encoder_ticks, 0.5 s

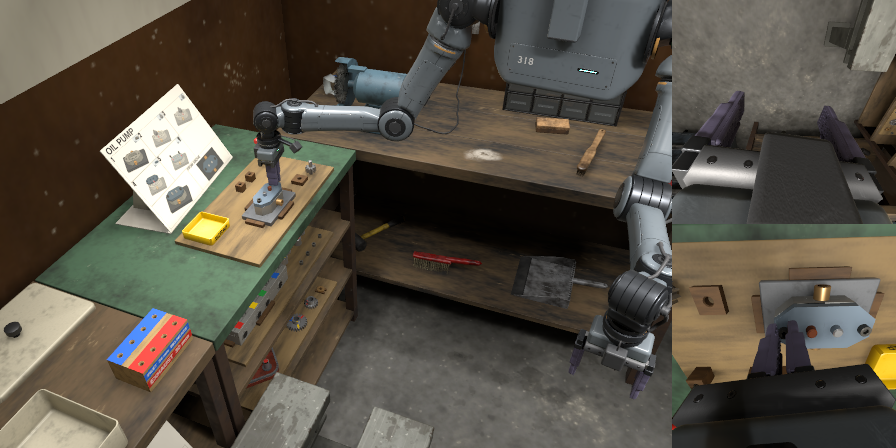R joints 10 19 66 74 -16 -95 21, 265 -708 88, 1 0 -100, 96 29 1, 12. L joints 29 -1 12 76 -26 -105 16, 579 276 162, 0 0 -100, 0 -100 0, 94. Torso joints 614. Base. Camera 1337 219 1044, -65 -43 -63, -52 85 -5
2162,2263,2803,2893,1862,961,2292,12,2373,2033,2182,2911,1747,851,2229,94,614,0,0,2048

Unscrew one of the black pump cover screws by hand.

2183,2313,2871,2815,1440,961,1872,0,2373,2033,2182,2912,1747,850,2229,94,614,0,0,2048
